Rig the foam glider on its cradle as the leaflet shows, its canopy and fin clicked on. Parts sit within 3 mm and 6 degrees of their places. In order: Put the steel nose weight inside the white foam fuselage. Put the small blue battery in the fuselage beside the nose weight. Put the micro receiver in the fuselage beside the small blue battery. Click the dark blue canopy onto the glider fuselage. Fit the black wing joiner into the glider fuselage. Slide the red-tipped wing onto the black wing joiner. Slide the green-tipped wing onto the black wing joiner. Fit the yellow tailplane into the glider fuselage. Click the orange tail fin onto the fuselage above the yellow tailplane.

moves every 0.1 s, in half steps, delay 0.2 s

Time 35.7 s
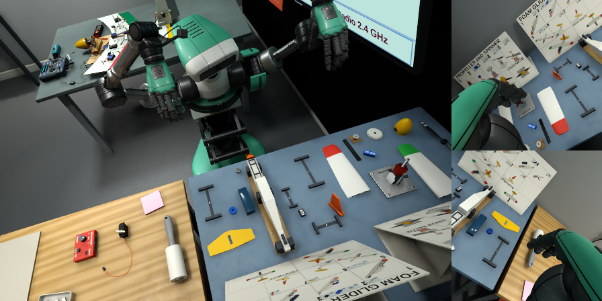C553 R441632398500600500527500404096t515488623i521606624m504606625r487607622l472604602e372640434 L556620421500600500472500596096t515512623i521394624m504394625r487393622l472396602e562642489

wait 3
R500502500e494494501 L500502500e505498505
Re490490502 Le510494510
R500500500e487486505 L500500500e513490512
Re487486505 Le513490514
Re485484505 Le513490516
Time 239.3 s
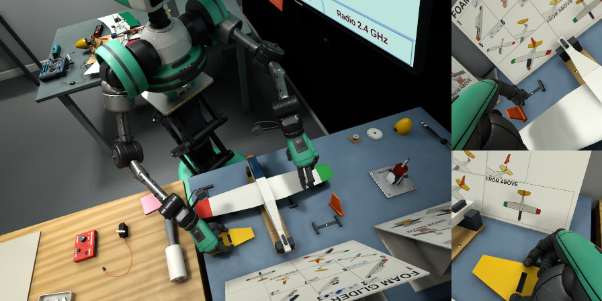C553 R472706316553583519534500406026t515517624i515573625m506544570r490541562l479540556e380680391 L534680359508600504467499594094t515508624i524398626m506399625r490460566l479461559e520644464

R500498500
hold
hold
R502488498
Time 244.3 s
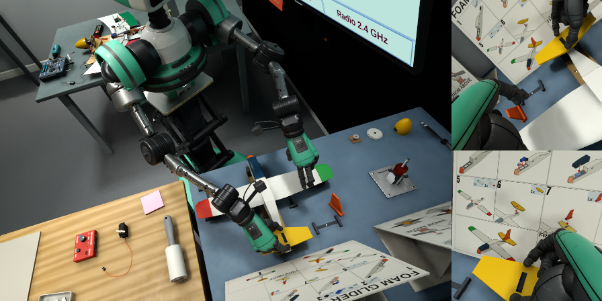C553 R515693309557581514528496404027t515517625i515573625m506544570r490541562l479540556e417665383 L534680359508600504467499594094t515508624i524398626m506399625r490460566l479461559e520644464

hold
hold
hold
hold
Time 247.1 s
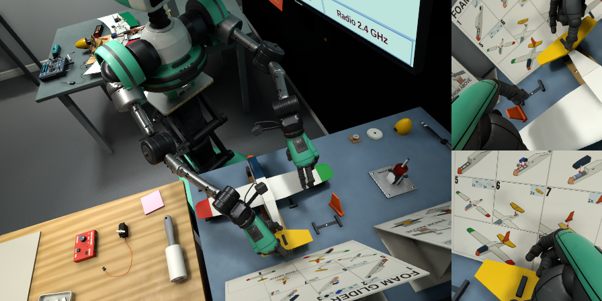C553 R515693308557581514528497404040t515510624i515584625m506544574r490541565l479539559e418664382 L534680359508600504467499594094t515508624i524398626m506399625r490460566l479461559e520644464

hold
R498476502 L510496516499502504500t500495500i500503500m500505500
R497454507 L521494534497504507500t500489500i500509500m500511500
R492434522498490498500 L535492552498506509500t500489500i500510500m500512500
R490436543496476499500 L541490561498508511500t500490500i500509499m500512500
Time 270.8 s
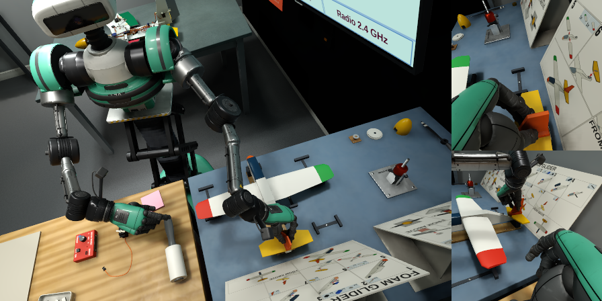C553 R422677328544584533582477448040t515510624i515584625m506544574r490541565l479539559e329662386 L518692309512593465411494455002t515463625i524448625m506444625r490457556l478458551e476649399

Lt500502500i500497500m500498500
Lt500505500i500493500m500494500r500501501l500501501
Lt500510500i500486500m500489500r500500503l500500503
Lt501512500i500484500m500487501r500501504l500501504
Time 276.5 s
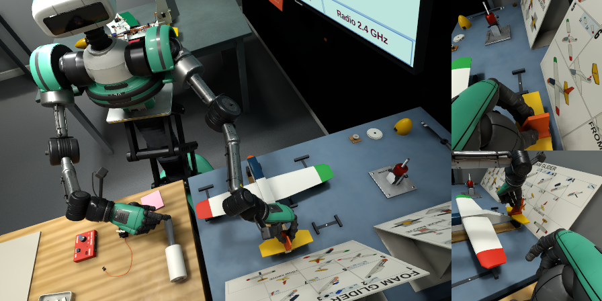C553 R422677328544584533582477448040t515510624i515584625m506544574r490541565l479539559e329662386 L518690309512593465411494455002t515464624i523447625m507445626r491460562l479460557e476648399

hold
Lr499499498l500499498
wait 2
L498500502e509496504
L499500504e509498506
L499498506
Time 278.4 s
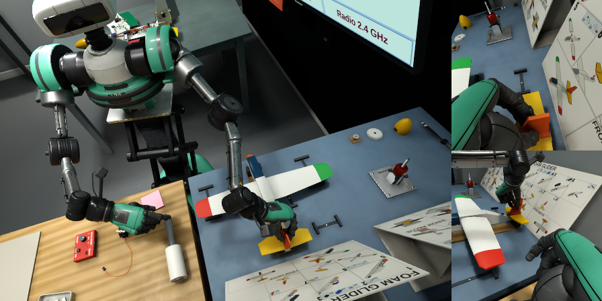C553 R422677328544584533582477448040t515510624i515584625m506544574r490541565l479539559e329662386 L518690311512593465411494455007t515466625i523445625m507443626r490460559l478459553e478648401

Lt500512500i501485501m500487500r500501503
Li501489500r500501503l500500502
Lt500504500r500501503
Ll500500502
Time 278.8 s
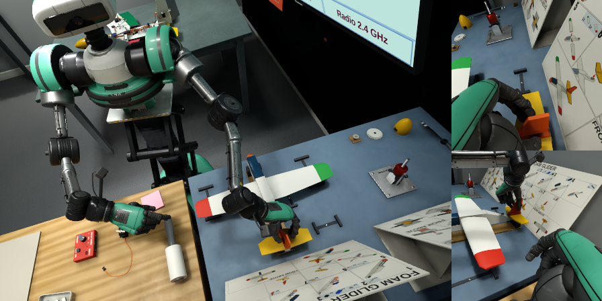C553 R422677328544584533582477448040t515510624i515584625m506544574r490541565l479539559e329662386 L518690311512593465411494455033t515478625i524429626m507429626r490460562l478460556e478648401

Lr500500502
Ll500500502
Lr500499502l501501502
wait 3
L500496500
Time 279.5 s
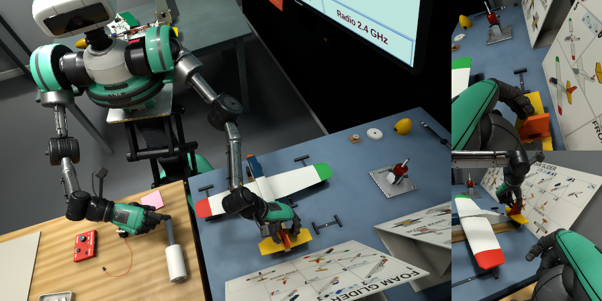C553 R422677328544584533582477448040t515510624i515584625m506544574r490541565l479539559e329662386 L518690311512593465411494455036t515479625i524428626m507428626r490460566l479460559e478648401

L500480502
L501460504
L501436514500502500500
L503424532500506500500
L506426560500518500500
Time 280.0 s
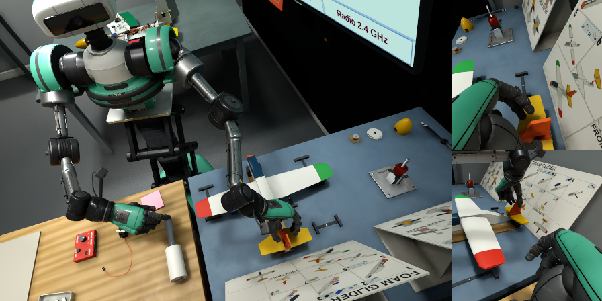C553 R422677328544584533582477448040t515510624i515584625m506544574r490541565l479539559e329662386 L518683311512593465411494455036t515479625i524428626m507428626r490460566l479461559e480647402

L510442588502532500500
L514462609504544497500e595484642
L513480614504550497500
L508492598502546498500
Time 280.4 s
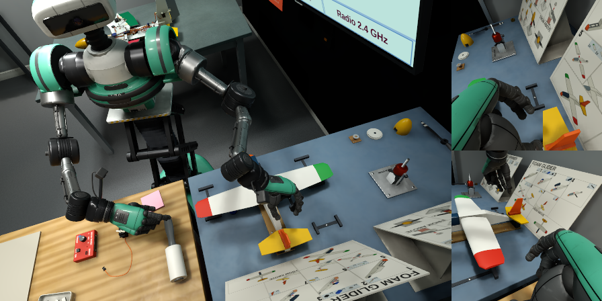C553 R422677328544583533582477448040t515510624i515584625m506544574r490541565l479539559e329662386 L520671327506593464404496473036t515479625i524428626m507428626r490460566l479461559e495646420

L504496579502540500500
L504496567504536499500
L503494565504536497500e513320591
L502494571502538498500e487318586
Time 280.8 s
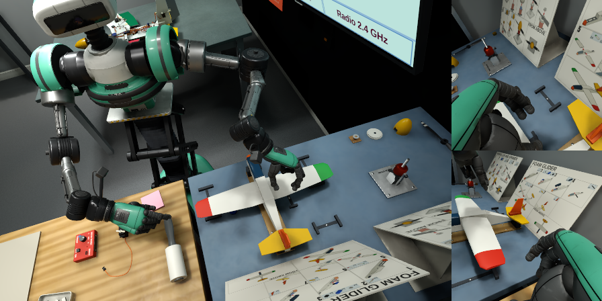C553 R422677328544584533582477448040t515510624i515584625m506544574r490541565l479539559e329662386 L521670344498593464400498501036t515479625i524428626m507428626r490460566l479461559e507628447

L509496582500536500500e469350586
L510498590502536502500e458386582
L511494592502534500500
L509496582500528500500
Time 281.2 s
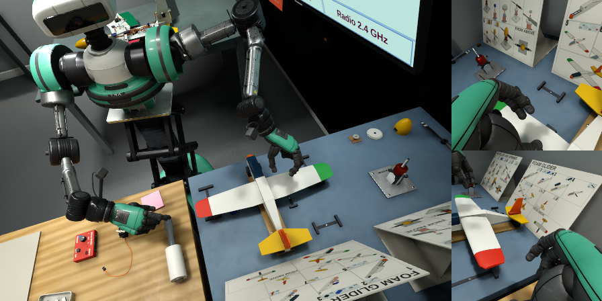C553 R422677328544584533582477448040t515510624i515584625m506544574r490541565l479539559e329662386 L522669359490594467404499527036t515479625i524428626m507428626r490460566l479461559e502597463

L507498564500518500500
L503498536500510500500
hold
hold
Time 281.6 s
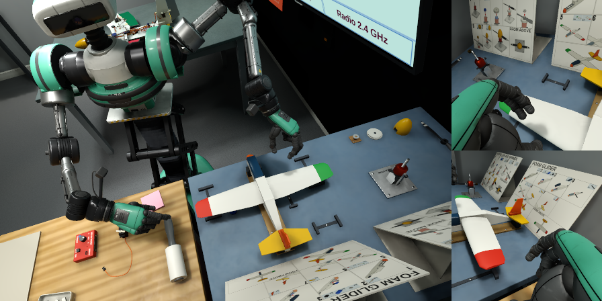C553 R422677328544584533582477448040t515510624i515584625m506544574r490541565l479539559e329662386 L523668372486594468408500540036t515479625i524428626m507428626r490460566l479461559e495586474

hold
hold
hold
hold
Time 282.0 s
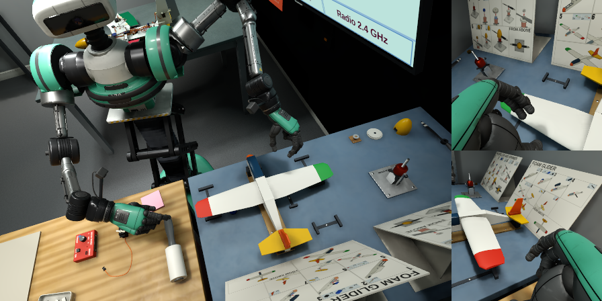C553 R422677328544584533582477448040t515510624i515584625m506544574r490541565l479539559e329662386 L523669372486594469409500541036t515479625i524428626m507428626r490460566l479461559e495586474

hold
hold
hold
hold
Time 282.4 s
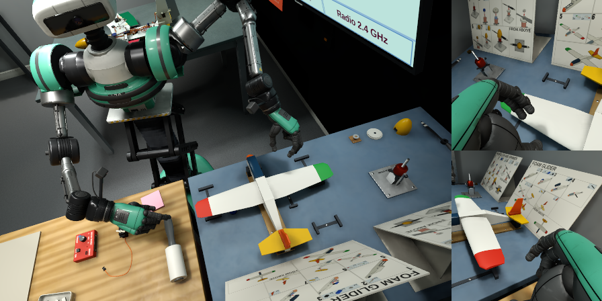C553 R422677328544584533582477448040t515510624i515584625m506544574r490541565l479539559e329662386 L523669372486594469409500541036t515479625i524428626m507428626r490460566l479461559e495586474

hold
hold
hold
hold
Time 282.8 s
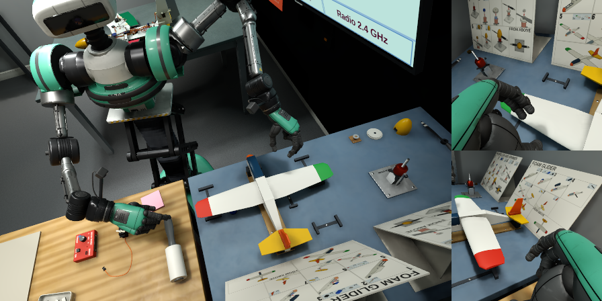C553 R422677328544584533582477448040t515510624i515584625m506544574r490541565l479539559e329662386 L523669372486594469409500541036t515479625i524428626m507428626r490460566l479461559e495586474

done
